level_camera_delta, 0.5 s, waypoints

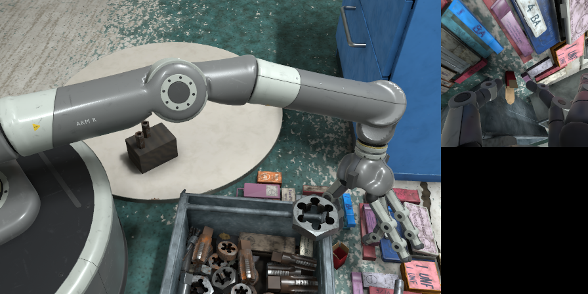R 284 841 569, -7 93 -37, 73 -21 -66, 48, tips 0 -36 176, 30 125 156, 0 34 178, -30 125 156. Camera 929, 0 72 69, 100 0 0

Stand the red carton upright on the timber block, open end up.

R488538485487502503491t500504500i500497502m500493499r500497502
